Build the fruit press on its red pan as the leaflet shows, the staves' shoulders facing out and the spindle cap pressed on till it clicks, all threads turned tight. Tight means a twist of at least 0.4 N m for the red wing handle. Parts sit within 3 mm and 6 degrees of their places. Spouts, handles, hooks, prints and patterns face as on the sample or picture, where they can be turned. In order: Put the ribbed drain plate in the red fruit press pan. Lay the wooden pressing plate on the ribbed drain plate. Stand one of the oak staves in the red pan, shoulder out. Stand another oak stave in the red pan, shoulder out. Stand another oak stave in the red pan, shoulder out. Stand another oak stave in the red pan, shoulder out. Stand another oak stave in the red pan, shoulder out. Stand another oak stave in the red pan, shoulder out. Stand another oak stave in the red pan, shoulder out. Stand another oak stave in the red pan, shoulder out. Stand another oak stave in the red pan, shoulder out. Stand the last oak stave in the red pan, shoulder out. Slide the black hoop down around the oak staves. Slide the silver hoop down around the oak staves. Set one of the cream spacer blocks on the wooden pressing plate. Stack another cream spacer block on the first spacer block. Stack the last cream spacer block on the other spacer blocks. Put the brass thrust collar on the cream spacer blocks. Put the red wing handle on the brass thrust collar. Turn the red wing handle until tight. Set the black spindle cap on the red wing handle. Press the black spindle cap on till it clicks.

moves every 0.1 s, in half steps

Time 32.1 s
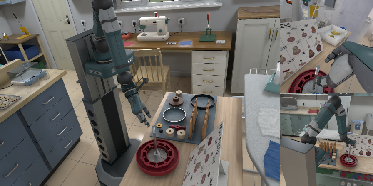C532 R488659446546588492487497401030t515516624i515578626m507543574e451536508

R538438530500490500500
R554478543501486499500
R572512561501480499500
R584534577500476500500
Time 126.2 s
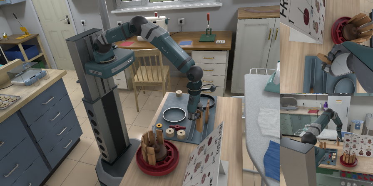C532 R553673462550580534434560455000t521555618i523566593m505569599e489567511

R430464435500440500500
R437480445500448500500
R431500447500446500500
R418514443500442500500
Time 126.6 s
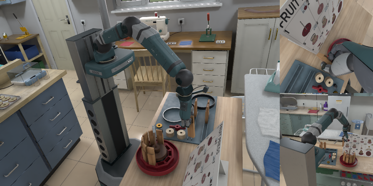C532 R539670452534580549454560435000t522555618i523566593m505569599e481564503

R406524439500438500500
R400526439500436500500
R398526443500434500500
R397528447500436500500
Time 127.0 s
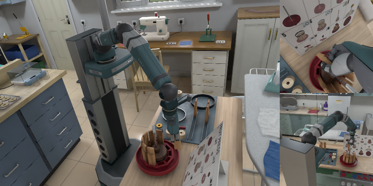C532 R517675439508580560489560421000t522555618i523566593m505569599e472569494

R400530453500442500500
R408532459500448500500
R431530470500460500500
R453526481500472500500
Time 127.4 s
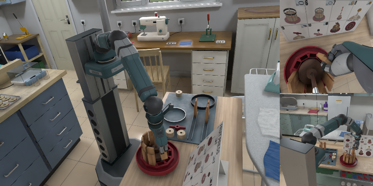C532 R496682430484579559520561423000t522555618i523566593m505569599e464574488

R477514491
hold
hold
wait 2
R494508503500498500500
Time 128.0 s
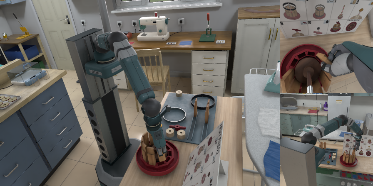C532 R494684429482580558523561424000t522555618i523566593m505569599e463575487

R489518506
R487522504
R492520503
R496518501
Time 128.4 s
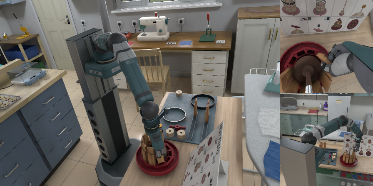C532 R492688430482579558524561424000t522555618i523566593m505569599e462577486

R499518501
R501518501
R503518500499500499500
R507516499
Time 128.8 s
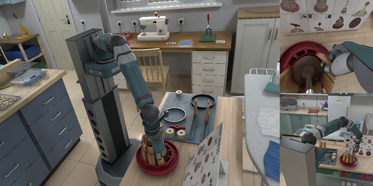C532 R492692430482580558524560424000t522555618i523566593m505569599e462579485

R508514500
R507516501
R503516500
R501510499
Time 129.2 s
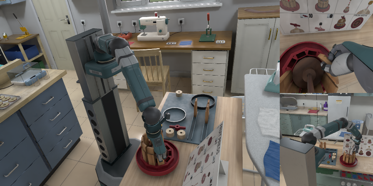C532 R493695430482580557524560424000t522555618i523566593m505569599e463582485

hold
hold
Rt503487506i500499500
Rt503484506
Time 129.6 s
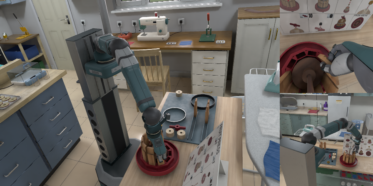C532 R494695430482580557524560424002t524550620i523565593m505569599e463583485

Rt504483506
Rt498486504i500501500
Rt493493502
hold
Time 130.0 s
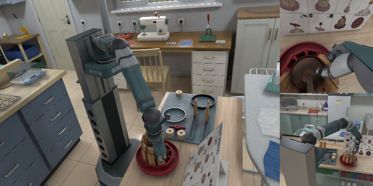C532 R494695430482580557524560424018t521534625i523566593m505569599e463583485

Rt494499500
Rt495500500
Rt497501499
Rt498502499
hold
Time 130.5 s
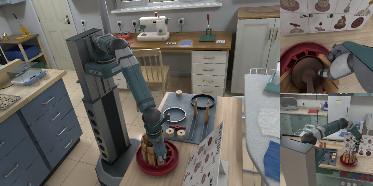C532 R494695430482580557524560424017t515536625i523566593m505569599e463583485

hold
R500484497t500501500
R501466496
R501454496
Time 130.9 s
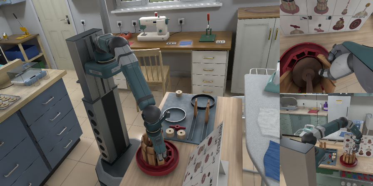C532 R494691429482580557524560424016t515537625i523566593m505569599e463581485

R503450500500502500500
R516452507500508500500
R534456514500516500500
R562472529501530501500
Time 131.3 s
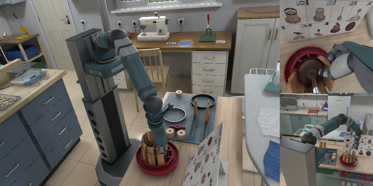C532 R499681431487580558517560422016t515537625i523566593m505569599e464573488

R587488540501542501500
R604500551500552500500
R609504559500556500500
R607506563500558500500
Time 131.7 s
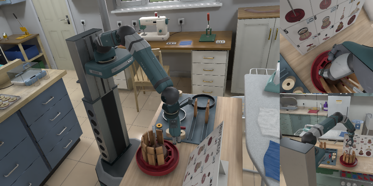C532 R519681441507580560491560421016t515537625i523566593m505569599e473572494

R606506567500560500500
R603506570500562500500
R600506575500562500500
R597506581500564500500
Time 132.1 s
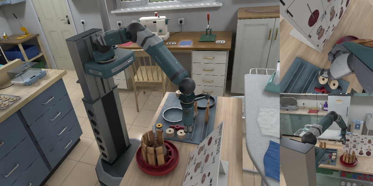C532 R545682458535580549453560436016t515537625i523566593m505569599e485572503

R593506585499568499500
R587508594499570499500
R582508599500570500500
R576506605500572500500
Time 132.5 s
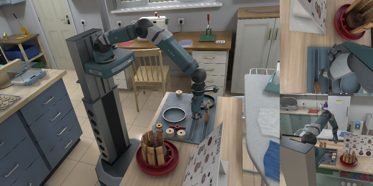C532 R565684478555580525427560467016t515537625i523566593m505569599e495572515

R569508612500574500500
R556512611500570500500
R545518605500564500500
R529520581500550500500
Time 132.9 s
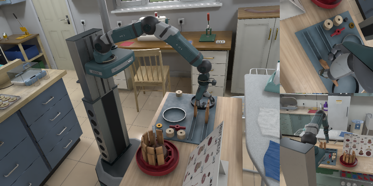C532 R576687500560580496420560505016t515537625i523566593m505569599e503572529

R517518554500534500500
R507510524500516500500
R501504507
hold
R499500499500500500500
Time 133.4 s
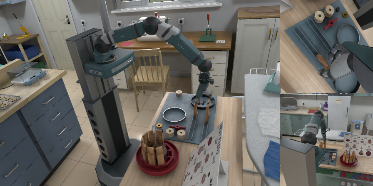C532 R578689505559580489422560514016t515537625i523566593m505569599e505574534

R499502499
R500514497500502500500
R500530497
R499542499
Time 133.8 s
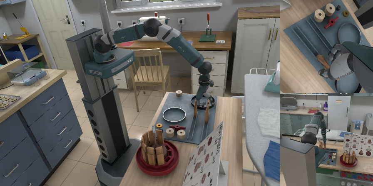C532 R577693505559580489422560515016t515537625i523566593m505569599e506577533

R501544499
R503538500
R506526500
R504514499
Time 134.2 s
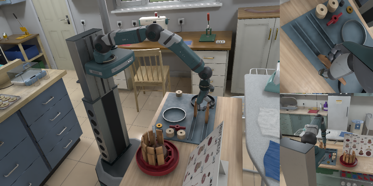C532 R578701504559580489422560515016t515537625i523566593m505569599e507584533

hold
hold
R500498500
hold
hold
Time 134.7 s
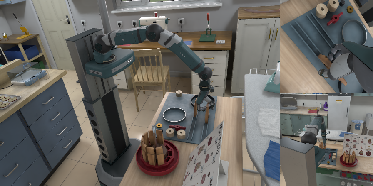C532 R578701504559580489422560515016t515537625i523566593m505569599e507584533

Rt502515495
Rt503516494
Rt503516494
Rt503515492
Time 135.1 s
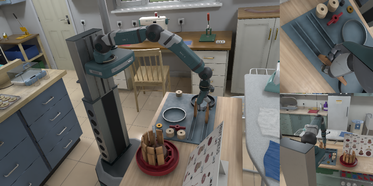C532 R578701504559580489422560515001t518551619i523566593m505569599e507584533

Rt503514492
Rt502514492i500499500
Rt502513492
Rt501512493
Rm500499500
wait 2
R500492500
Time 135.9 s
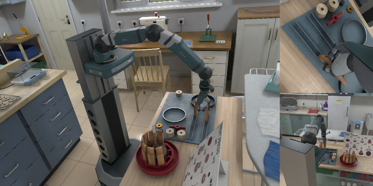C532 R578701504559580489422560515000t519555617i523568593m505570599e507584533

R500482500
R499472499
R497470494500494500500
R492470472500474500500
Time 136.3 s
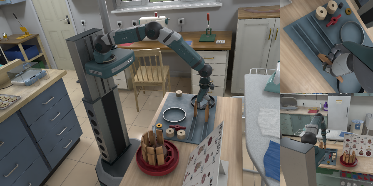C532 R578696504560580489422561514000t518556617i523567593m505570598e506580533

R485470448501452501500t507510494
R471472422501430501500
R457472402500410500500
R443474396500400500500
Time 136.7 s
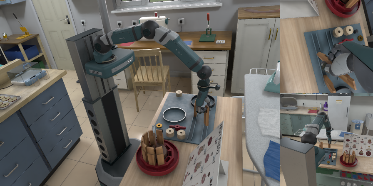C532 R572690490557580519424560475000t522556617i523567592m505570598e501576523

R433474398500396500500
R424474406500400500500
R417474413499404499500
R416478420499412499500
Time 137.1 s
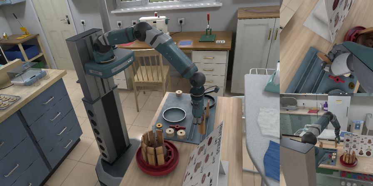C532 R558685472534580550455560434000t522556617i523567592m505570599e492574510

R420480430500420500500
R428486442500432500500
R434492450500442500500
R425500447500440500500
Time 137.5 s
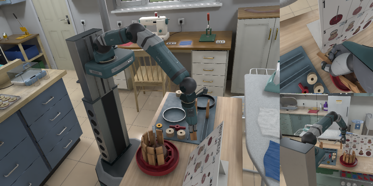C532 R538681457500580560500560420000t522556617i523567592m505570599e484572502

R414504439500430500500
R406506436500426500500
R401506437500426500500
R406506442500430500500
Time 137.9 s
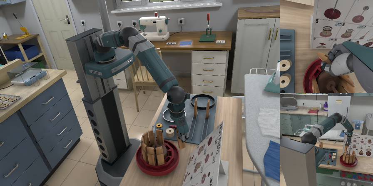C532 R517682443470580552540560431000t523556617i523567592m505570599e476574495

R414506447500438500500
R432504460500452500500
R453502473500466500500
R477500486500482500500
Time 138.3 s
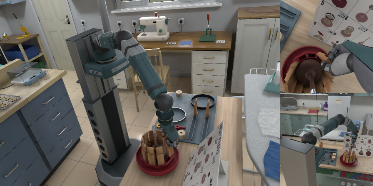C532 R502683434453580537563560450000t523556617i523567592m505570599e469576490

hold
hold
R501500501
hold
hold
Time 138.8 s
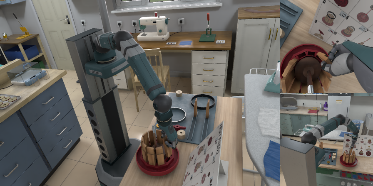C532 R501684433452580536564560452000t523556617i523567592m505570599e469576490

R493508499500494500500
R484518496500490500500
R484522496500492500500
R490520496500494500500
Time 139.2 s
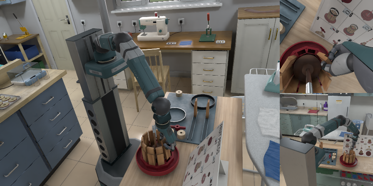C532 R498687432450580534566560455000t523556617i523567592m505570599e468578489

R496520499
R500518500
R500518500
R501518501
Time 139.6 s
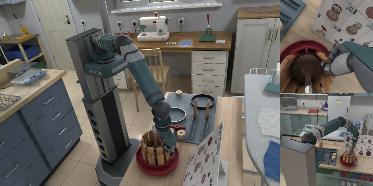C532 R498691432450580533567560456000t523556617i523567592m505570599e468581488

R507516504
R511514506
R510516504
R504516501
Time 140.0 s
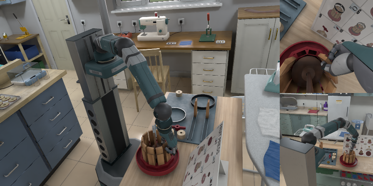C532 R500695433450580533567560456000t523556617i523568593m505569598e469584488

R501510501
hold
hold
hold
Rt503487506i500499500
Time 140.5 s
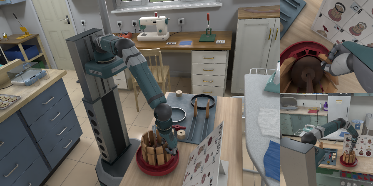C532 R500695433450580533567560456000t523556617i523567592m505569598e470584488

Rt503484507
Rt503483506
Rt498486504i500501500
Rt493493502
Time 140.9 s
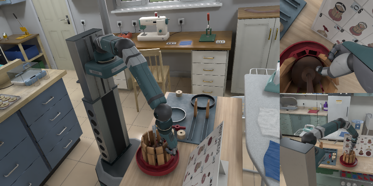C532 R500696433450580533567560456016t525537625i523567592m505569599e470585488

Rt493496501
Rt494498500
Rt496498500
Rt497500500
Rt498501499
Rt499502499
Rt499502499
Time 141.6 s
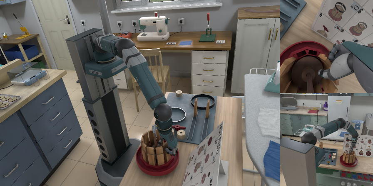C532 R500696433450580533567560456018t516536624i523568592m505569599e470585488

R500498500
R501484499
R504466496
R503452497
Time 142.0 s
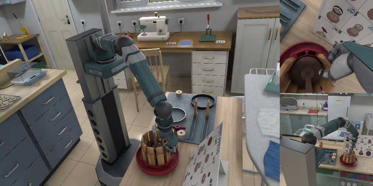C532 R501691433450580533567560456017t515536624i523568592m505569599e469582488

R503450503500496500500
R514452511500482500500
R530460527500466500500
R551476548501440501500
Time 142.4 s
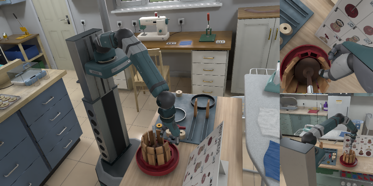C532 R505682436445580523574560469017t515536624i523568592m505569599e471574492

R568490565501416501500
R577500578500400500500
R580506584500392500500
R579506588500390500500
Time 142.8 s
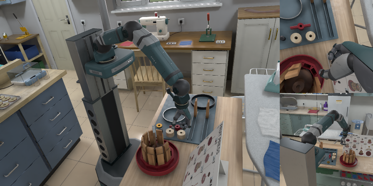C532 R519681449442580485577560520017t515536624i523568592m505569599e481569501

R579506591500390500500
R577506592500390500500
R576508597501390501500
R574508601500390500500
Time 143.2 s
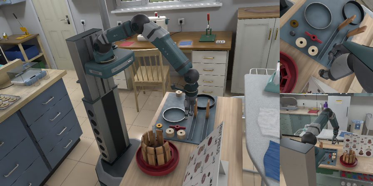C532 R539683471477580444530560574017t515536624i523568592m505569599e491565514

R569506604500392500500
R564506608500394500500
R560506609500396500500
R553506613500398500500
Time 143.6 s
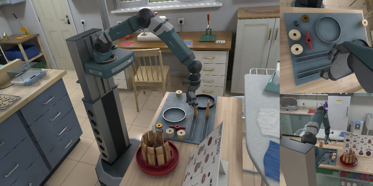C532 R553684491518580443476560576017t515536624i523568592m505569599e498562528

R546508612500402500500
R539512608500410500500
R531516596500420500500
R519518574500440500500
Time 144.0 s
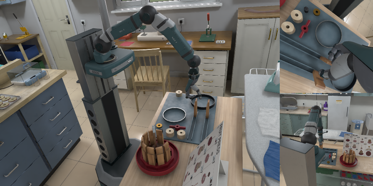C532 R563687517552580469431560541017t515536624i523568592m505569599e502561540

R512516550500460500500
R506510525500480500500
hold
hold
hold
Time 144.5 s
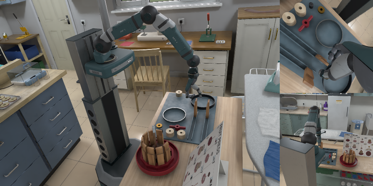C532 R564689522555580476427560531017t515536624i523568592m505569599e503562543

hold
R499516499t501502499
R499532499
R500542497t501502499
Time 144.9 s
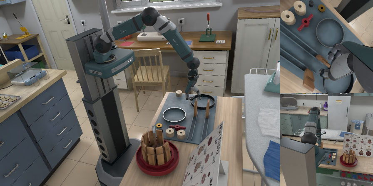C532 R564694522555580476427560532015t516538623i523568592m505569599e504565542

R501544499t500502500
R501538499t500501500
R506526497
hold
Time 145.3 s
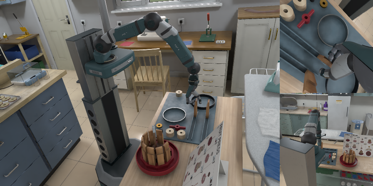C532 R565701522555580476427560532014t516539623i523568592m505569599e507571542

R501504499
R500500500
hold
hold
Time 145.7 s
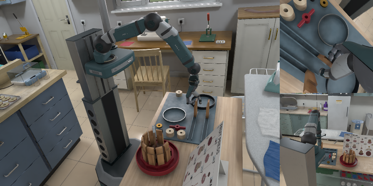C532 R565701522555580476427560532014t516539623i523568592m505569599e507572542

hold
Rt501494500
Rt500494501
Rt502512497
Rt502514496
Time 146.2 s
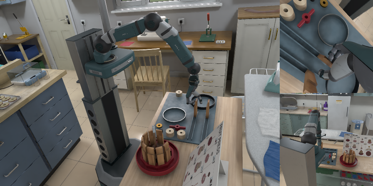C532 R565701522555580476427560532016t516537623i523568592m505569599e507572542

Rt502514496
Rt502513495
Rt502513494
Rt503512494
